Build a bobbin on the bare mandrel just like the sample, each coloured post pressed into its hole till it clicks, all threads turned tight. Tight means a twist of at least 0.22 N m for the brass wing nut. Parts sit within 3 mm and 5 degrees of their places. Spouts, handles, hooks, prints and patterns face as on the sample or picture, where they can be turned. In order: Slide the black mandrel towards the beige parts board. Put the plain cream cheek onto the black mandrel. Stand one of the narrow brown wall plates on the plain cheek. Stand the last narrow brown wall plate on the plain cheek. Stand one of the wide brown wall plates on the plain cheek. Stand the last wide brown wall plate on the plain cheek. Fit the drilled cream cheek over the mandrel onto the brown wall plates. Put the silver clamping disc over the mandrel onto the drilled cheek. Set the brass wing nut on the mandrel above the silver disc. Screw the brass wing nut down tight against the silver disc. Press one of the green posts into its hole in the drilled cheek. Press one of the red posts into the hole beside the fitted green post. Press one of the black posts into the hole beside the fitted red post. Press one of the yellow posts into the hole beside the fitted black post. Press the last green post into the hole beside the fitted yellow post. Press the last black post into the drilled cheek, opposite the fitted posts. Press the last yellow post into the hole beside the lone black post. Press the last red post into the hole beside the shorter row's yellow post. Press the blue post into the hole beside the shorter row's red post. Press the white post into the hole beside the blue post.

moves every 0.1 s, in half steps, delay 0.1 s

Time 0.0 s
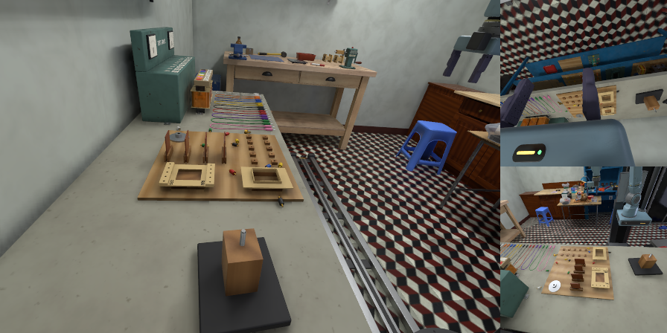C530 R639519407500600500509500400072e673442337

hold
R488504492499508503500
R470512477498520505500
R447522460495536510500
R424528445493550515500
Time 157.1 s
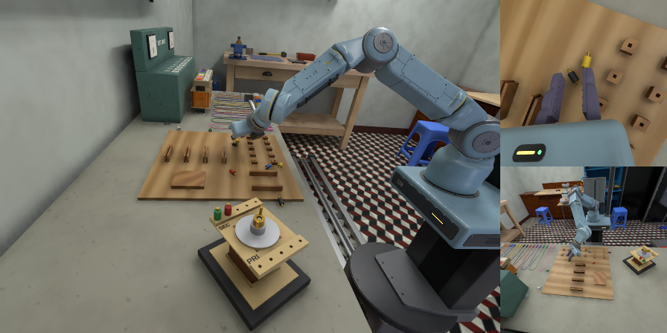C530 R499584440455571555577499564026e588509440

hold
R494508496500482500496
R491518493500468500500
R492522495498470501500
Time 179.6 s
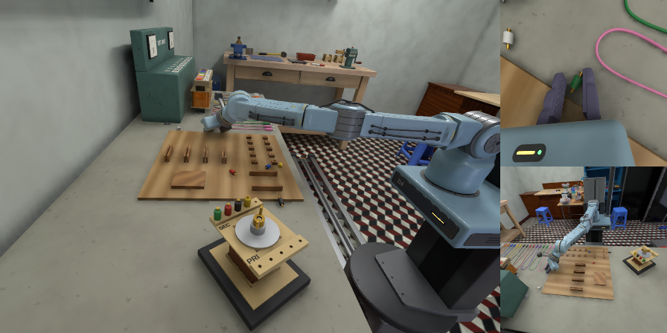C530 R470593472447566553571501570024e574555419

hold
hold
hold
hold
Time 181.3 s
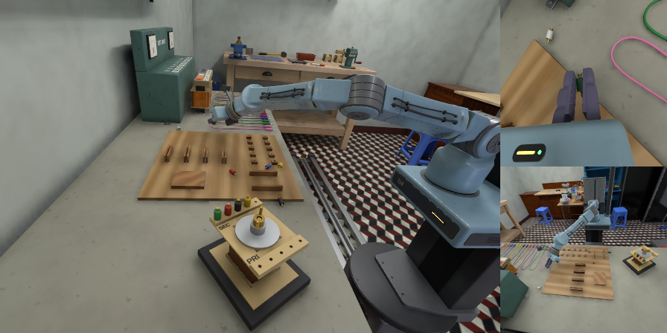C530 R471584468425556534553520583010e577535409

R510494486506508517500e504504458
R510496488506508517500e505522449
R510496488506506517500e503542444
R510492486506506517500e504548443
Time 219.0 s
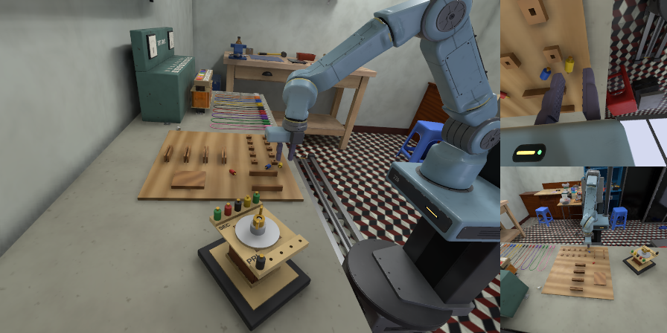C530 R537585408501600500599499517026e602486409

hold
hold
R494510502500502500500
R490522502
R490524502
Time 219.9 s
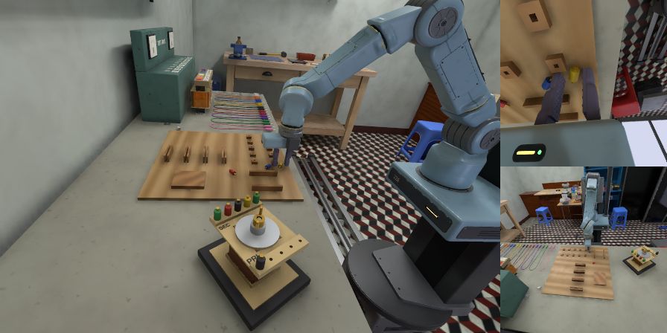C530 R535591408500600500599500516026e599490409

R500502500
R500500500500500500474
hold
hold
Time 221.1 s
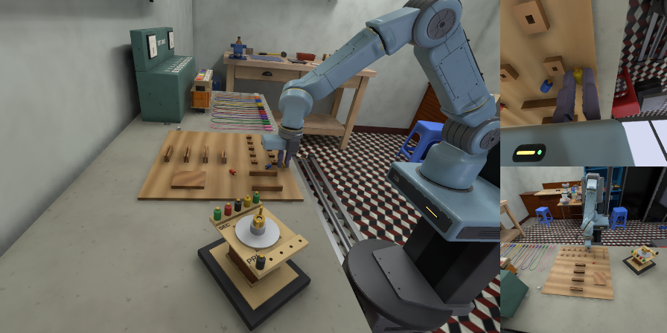C530 R535590408500600500599500516010e599489409

R490416457528478507500
R486412435538470511500
R483422419544464516500e545496404
R478440401546464519500e540512395
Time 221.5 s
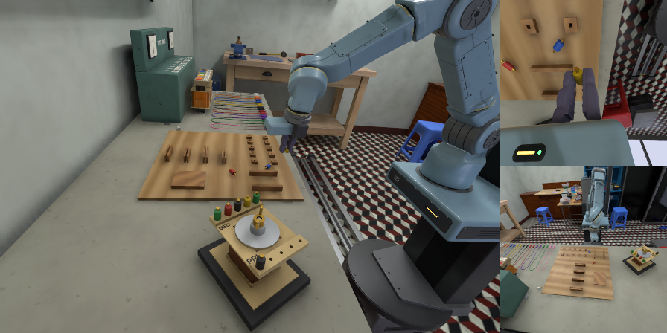C530 R533573400493598518595501532010e608484398

R477456391544464522500e535522399
R475470386541464523500e531532401
R473478382538464527500
R473486380535466530500
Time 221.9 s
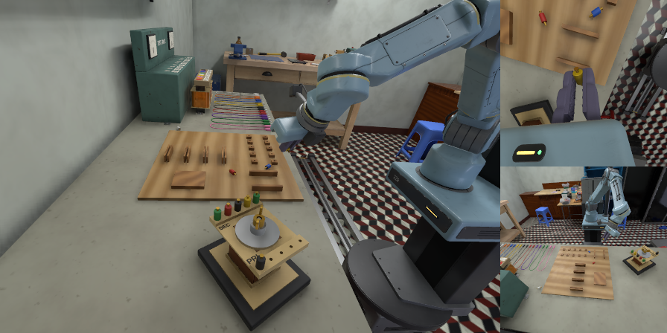C530 R528562377469585544582501557010e615488376

R474492377533466531500
R474496377531466531500
R474498377530466534500
R474498377527464539500
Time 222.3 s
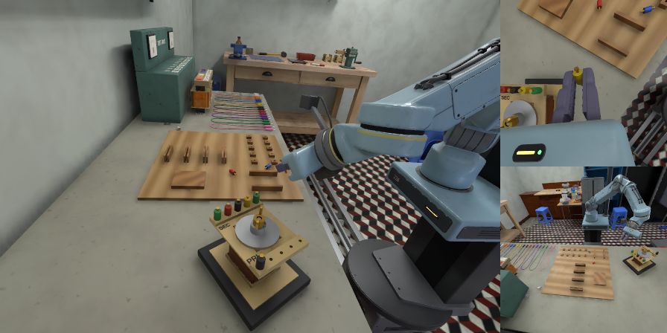C530 R522560350440562551565501576010e622500357

R473498376526462542500
R473494376524460547500
R476494383521458550500
R484496406517462545500
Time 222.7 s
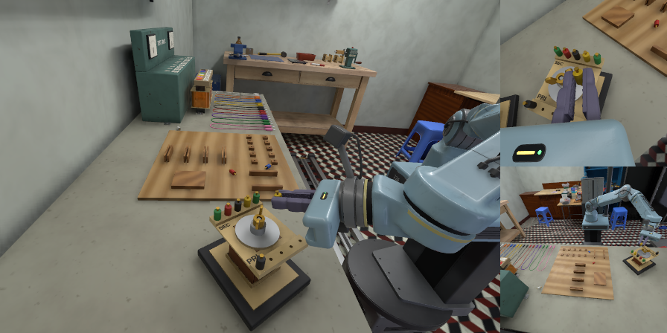C530 R516558322413529539541501591010e627518342

R488500432511470536500
R492512462506482523500
R495524487502492510500
R497518497
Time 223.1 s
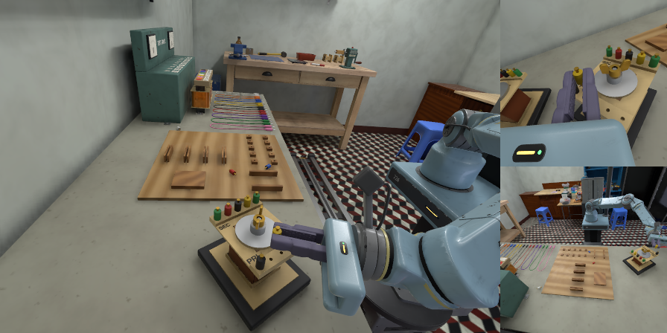C530 R514559306402501520520500598010e632534334

hold
R499500503500500500500
hold
hold
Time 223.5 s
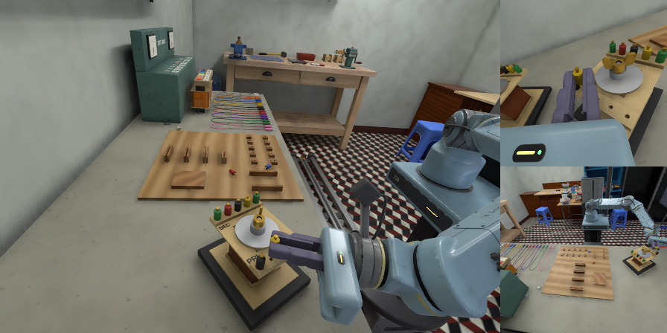C530 R513561306402500518518501598010e631536334

R503512501504500499500
R504524500505500496500
R503526501
R501518502
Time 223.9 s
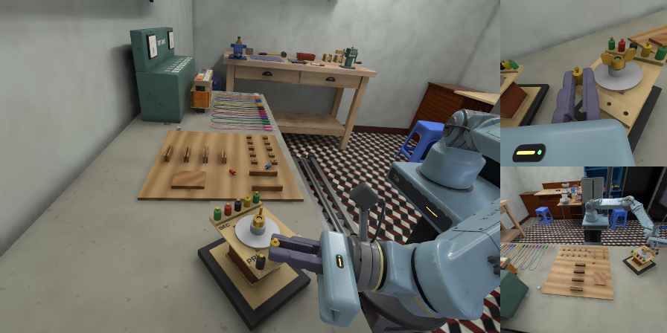C530 R514564306402501518518499598010e632537334

R500510500
hold
hold
R500498500
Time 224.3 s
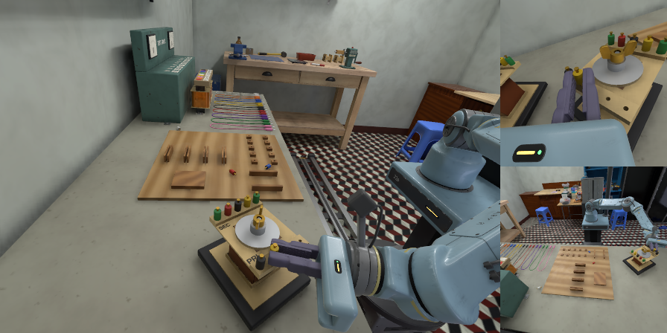C530 R514565306402500518518499598010e632539333

R500490500
R500488500
hold
hold
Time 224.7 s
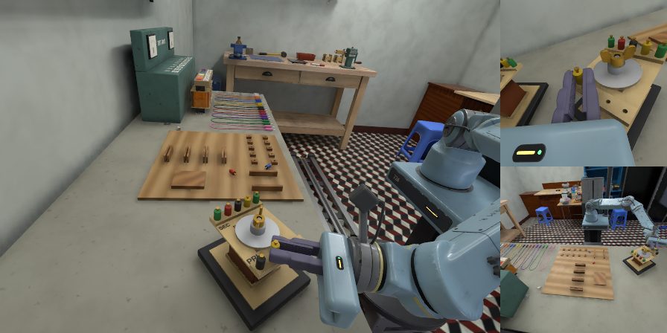C530 R514564306402501518518498598010e632537334

R498504501
R498508501
R498512501
R500510500
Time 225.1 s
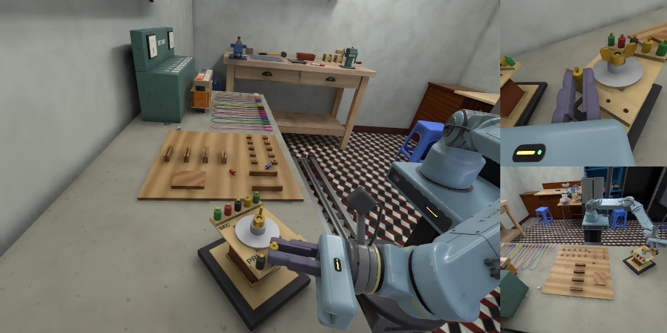C530 R513565306402501518518498598010e632538334

hold
R500502500
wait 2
R500502500
R500508500
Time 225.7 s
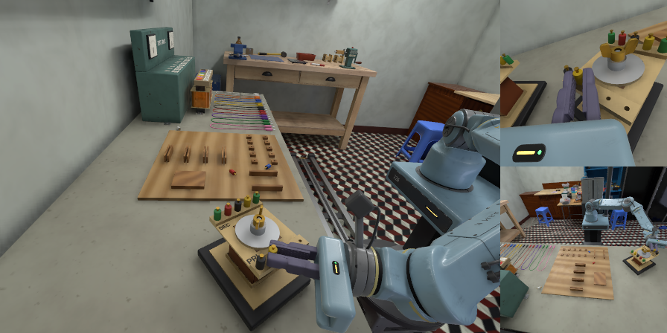C530 R513566306402501518518498598010e631539334

R500512500
R500512500
R500514500
R500520500
R500524500
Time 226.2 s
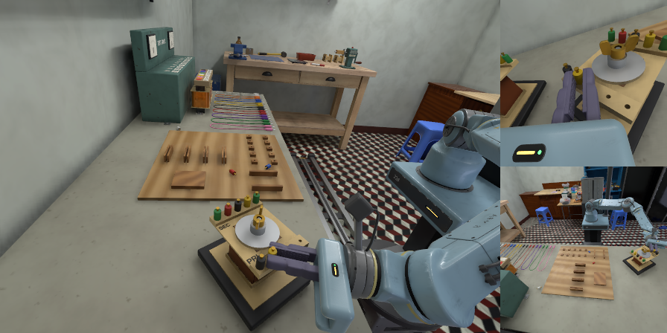C530 R513567306402500518518499598010e631540333

R500530500
R500534500
R497504499500500500500
hold
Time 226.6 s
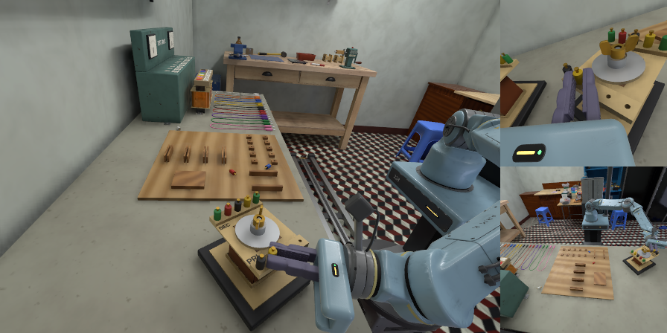C530 R513567306402500518518499598010e631541333

R500504500502500499500
R500504500
hold
hold
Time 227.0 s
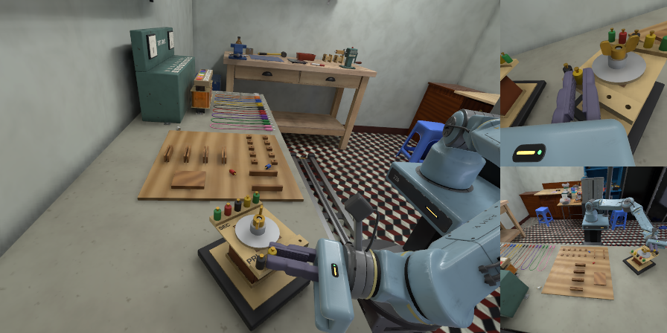C530 R513567306402500518518498598010e631540333

R500500500
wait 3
R500500500500500500510
R500500500500500500506
hold
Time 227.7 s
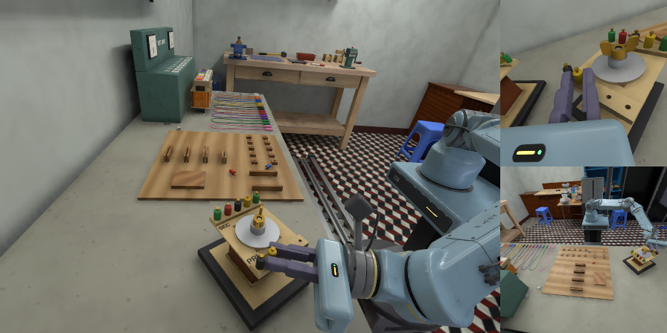C530 R513567306402500518518498598018e631540333

hold
hold
hold
R501488502
R501474504
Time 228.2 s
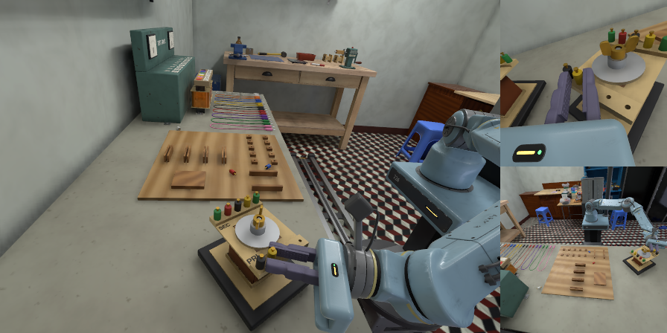C530 R513567306402500518518498598017e631540333

R503470501
R503478497500500500484
R505490492
R507498489
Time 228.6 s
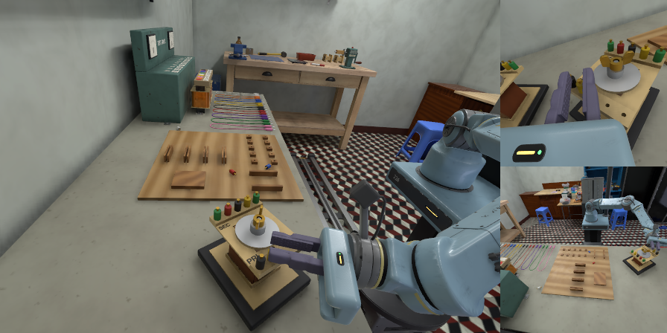C530 R514562306402500518518498598016e632536334

R504502492
hold
R500500500
hold
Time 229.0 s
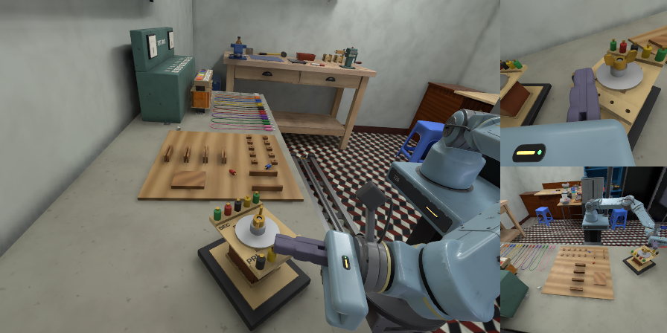C530 R514561305402500518518498598000e632536334

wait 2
R500502500
R500506500
R500510500
R500514500
R500520500
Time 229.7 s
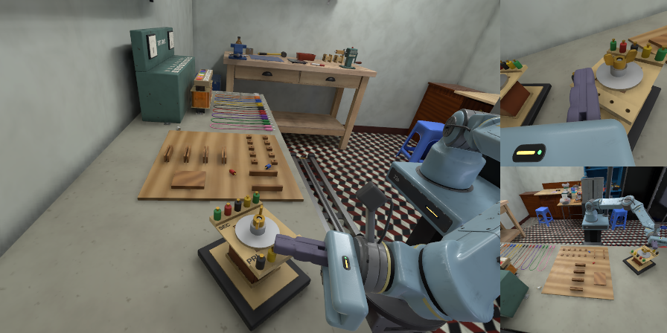C530 R515562305402500518518498598000e632537333

R500524500
R499526498
R499530498
R500536500
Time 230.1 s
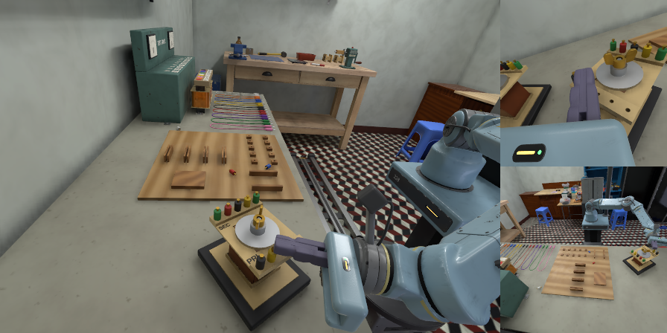C530 R515562305402498518518499598000e632538333

R500540500
R499544498
R499550498
R497504497500500500500
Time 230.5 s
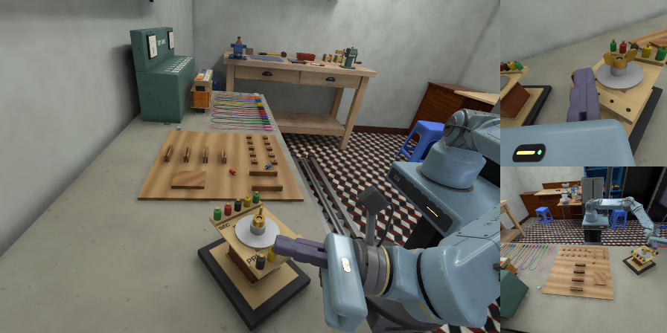C530 R515562305402496518518499598000e632539333

hold
hold
hold
hold
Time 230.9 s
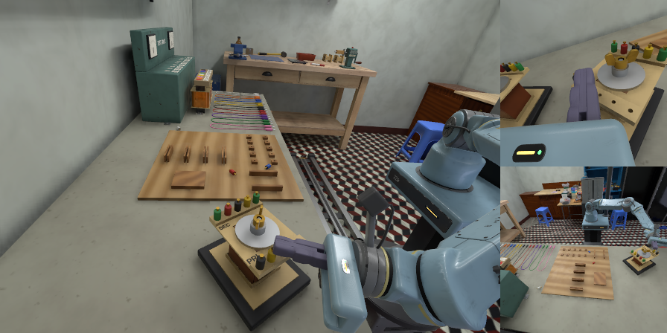C530 R514562305402495518518499598000e632540333

hold
R499484503499500496500
R497466510497500493500
R492462531485502482500
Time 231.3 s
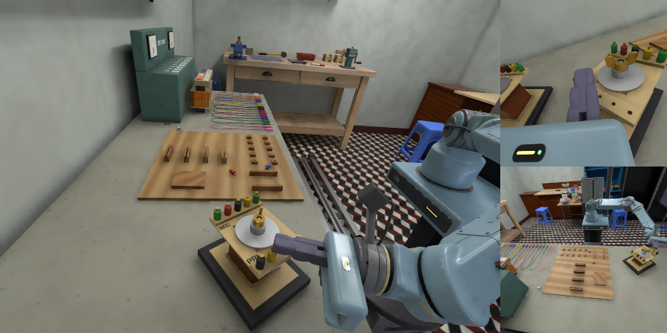C530 R514560305402497518518500598000e632538333

R486478554472502466500
R479488587464506454500
R476496613458510445522
R476500620459510447500
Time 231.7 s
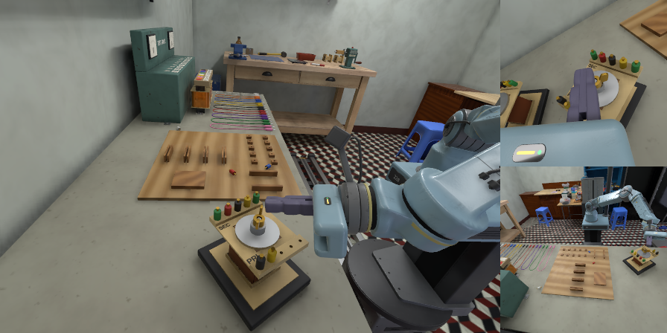C530 R511555320406528519524515596000e629517341

R479500617462512450500
R480502612467516452500
R479504615471516455500
R480510614473518457500
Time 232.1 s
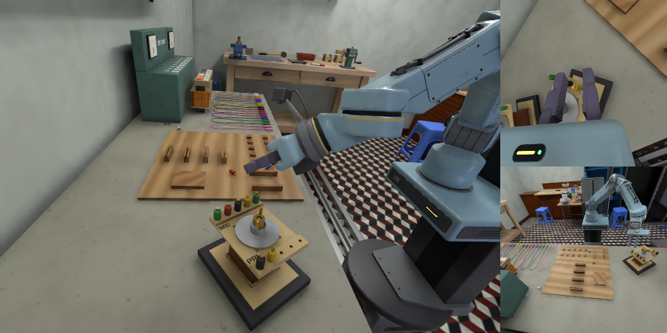C530 R506555345425564515542529586022e615495367

R481514616474520454500
R481524616474522452500
R483536620475526450500
R484554613478528446500
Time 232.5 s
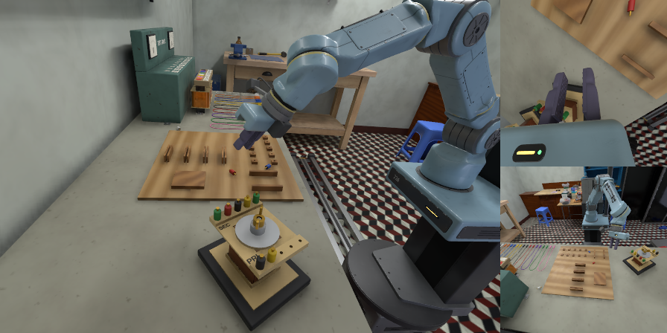C530 R502559371453588509564526572022e601493392

R486574601481528448500
R489586581484526452500
R495594562488524457500
R499584537493516470500
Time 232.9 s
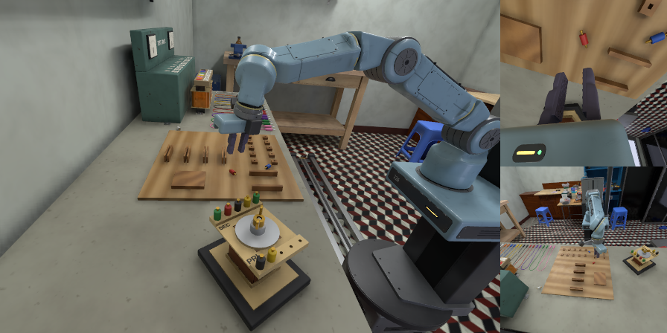C530 R499575391491600502584507554022e585511407

R501562519498508484500
R501534508
R501514504
hold
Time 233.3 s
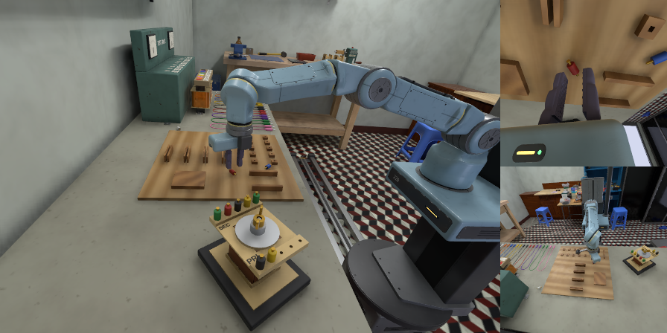C530 R499586395502600500587498549022e578528409

hold
R497502499500502500500
R493512498
R488524496499504503500
